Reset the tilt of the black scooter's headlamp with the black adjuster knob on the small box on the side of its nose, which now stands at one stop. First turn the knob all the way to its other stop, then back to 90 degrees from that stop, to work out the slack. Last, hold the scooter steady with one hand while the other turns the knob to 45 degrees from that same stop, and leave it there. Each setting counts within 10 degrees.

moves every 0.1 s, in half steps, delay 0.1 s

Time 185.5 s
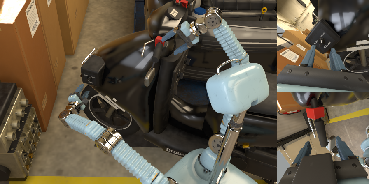C543 R537687528430571513569571486075e621711502 L430781558523500597549586488042e474759450

L504496509500500500490
L505492528
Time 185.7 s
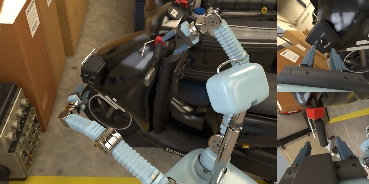C543 R537687528430571513569571486075e621711502 L430781558523500597549586488042e474759450

L508492546
L511492558
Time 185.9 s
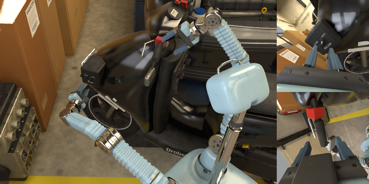C543 R538687528430571513569571486075e621711502 L431780562523500597549586488032e475760451

L511494558
L510494550
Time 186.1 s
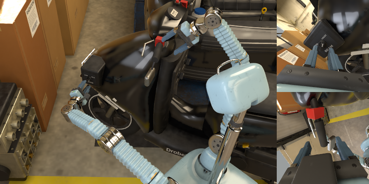C543 R537687529430571513569571486075e621711502 L432780568524501597549586488032e476765455

L509496537
L508496525
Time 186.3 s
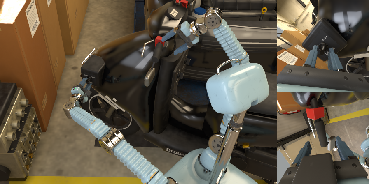C543 R537687529430571513569571486075e621711502 L432780573523501597549586488032e476771460

L505496513
hold
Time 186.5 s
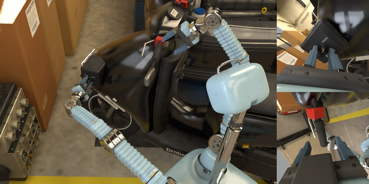C543 R538687529430571513569571486075e621711502 L433780575523501597549586488032e477775462

L502496499
hold
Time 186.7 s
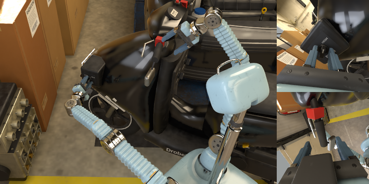C543 R538687529430571513569571486075e621710502 L433780575523500597549586488032e477777463

L501496497500500500467
hold
hold
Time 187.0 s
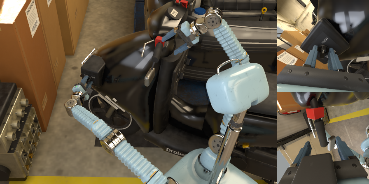C543 R538687529430571513569571486075e621711502 L433779575523500597549586488032e477777463

hold
hold
hold
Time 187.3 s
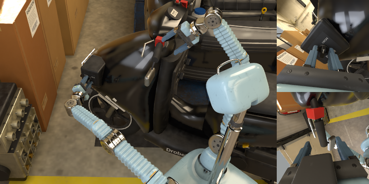C543 R538687529430571513569571486075e621711502 L433780575523500597549586488032e477777463

hold
hold
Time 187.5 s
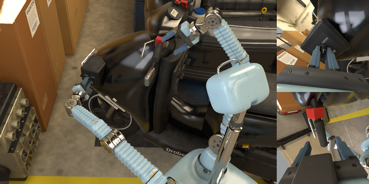C543 R538687529430571513569571486075e621711502 L433780575523500597549586488013e477777463

hold
hold
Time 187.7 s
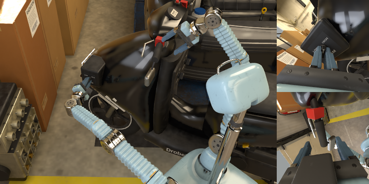C543 R537687529430571513569571486075e621710502 L433780575523501597549586488013e477777463

hold
hold
L502496499498500486500
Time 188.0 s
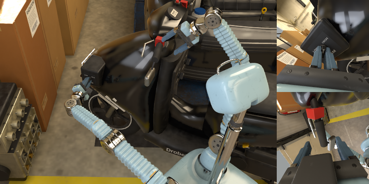C543 R538687529430571513569571486075e621710502 L433780575523501597549586487013e477778463

L502496499493500468500
L502496499490500444500
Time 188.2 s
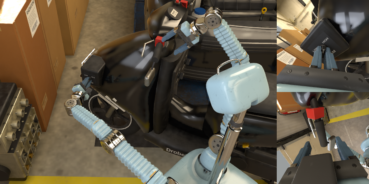C543 R538687528430571513569571486075e621710502 L433780575524502597554583486013e477778463

L502496499487498427500
L501496497484498414500
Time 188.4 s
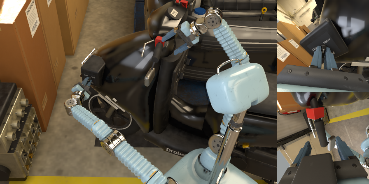C543 R538687529430571513569571486075e621710502 L433780575524502597569570482013e477779463

L501496497480498404500
L501496497479500398500
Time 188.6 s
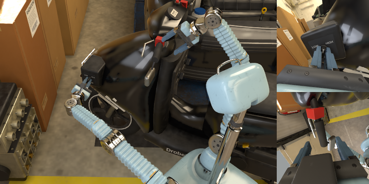C543 R538687529430571513569571486075e621710502 L433780576524502597587545478014e477778463

L501496497479500398500
L501498497479498398500
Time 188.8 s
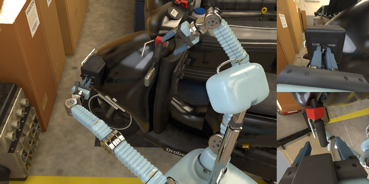C543 R538687529430571513569571486075e621710502 L433780576524502597596510476014e477779463

L501498497478498401500
L501498497479498409500
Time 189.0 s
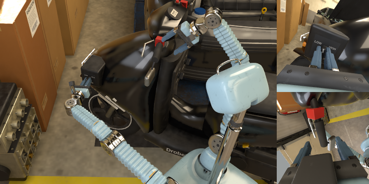C543 R537687529430571513569571486075e621710502 L433780576524501597594475477014e477780463

L501498497481498419500
L501498497485498439500
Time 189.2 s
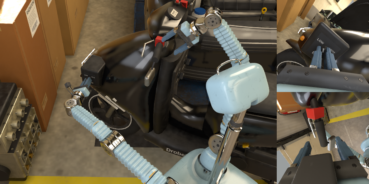C543 R538687528430571513569571486075e621710502 L433780575524500597582446480014e477781463

L502496499490498456500
L502496499491500469500
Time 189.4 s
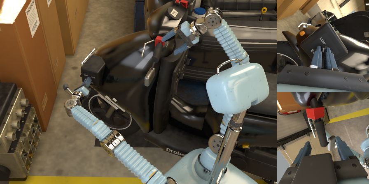C543 R538687529430571513569571486075e621710502 L433780575524500597569430483013e477780463

L502496499494500474500
L502496499495498478500
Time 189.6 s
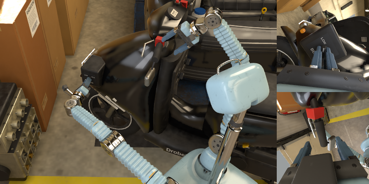C543 R538687529430571513569571486075e621711502 L433780575525500597561423484013e477781463

L502496499494498481500
L502496499495498483500
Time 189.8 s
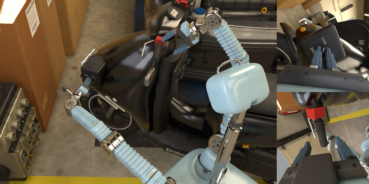C543 R537687529430571513569571486075e621711502 L433780575524499597556418486013e477781463

L502496499496498484500
L502496499496498486500
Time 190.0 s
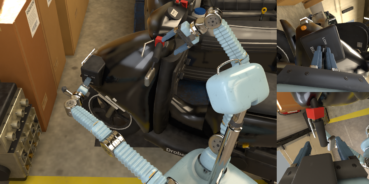C543 R538687529430571513569571486075e621711502 L433780575524500597551415487013e477780463

L502496499496498486500
L502496499495498483500
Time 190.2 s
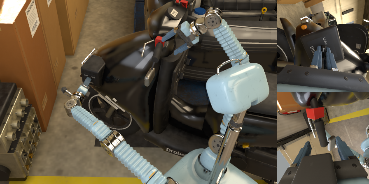C543 R537687529430571513569571486075e621711502 L433780575524499597548413488013e477780463

L503496497501500502500
hold
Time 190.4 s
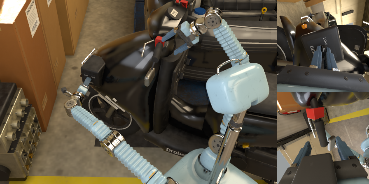C543 R538687529430571513569571486075e621711502 L433780575524499597544411488014e477779463

L503496497500500506500
hold
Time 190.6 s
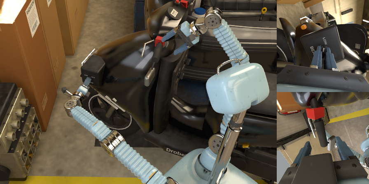C543 R537687529430571513569571486075e621711502 L433780575524499597548413487013e477780463

hold
L501496497503500518500
L501496497507500538500
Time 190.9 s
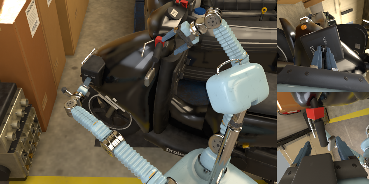C543 R537687529430571513569571486075e621711502 L433780575524499597548413487013e477779463

L501496497514498564500
L501496497518496584500
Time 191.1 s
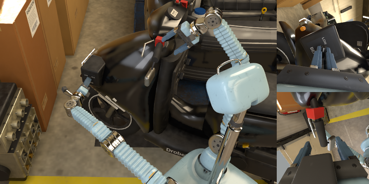C543 R538687529430571513569571486075e621711502 L433780575525498597557420484013e477782463

L501496497523496601500
L501496497526496608500
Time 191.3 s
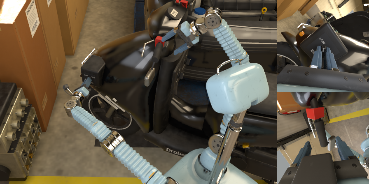C543 R537687529430571513569571486075e621710502 L433780575524498597577440480014e477780463

L501496497526498608500
L503496497523496601500
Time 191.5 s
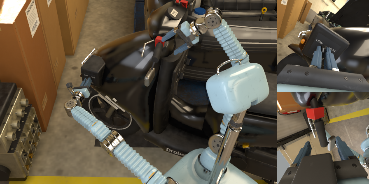C543 R537687529430571513569571486075e621711502 L433780575524498597593474476014e477779462

L503496497519496587500
L502496495515496572500
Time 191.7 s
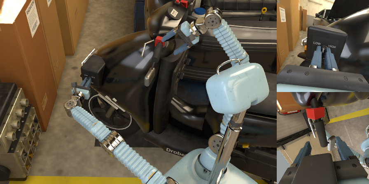C543 R537687529430571513569571486075e621711502 L433780575524498597597509476014e477779462

L503496497511498552500
L503496497508500534500
